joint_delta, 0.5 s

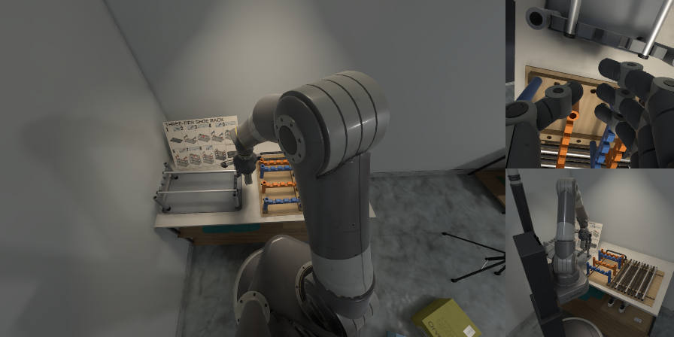R joints -55 27 -5 114 -7 42 -2, 377 389 210, 3 4 -100, 78 62 5, 14, tips 0 -20 175, 30 18 178, 0 18 178, -30 18 178. Torso joints 775. Base. Head 24 57. Camera 4 186 912, 50 22 -83, 41 -91 0

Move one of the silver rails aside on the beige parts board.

R683479536554515436260501t500500500i500500500m500500500r500500500
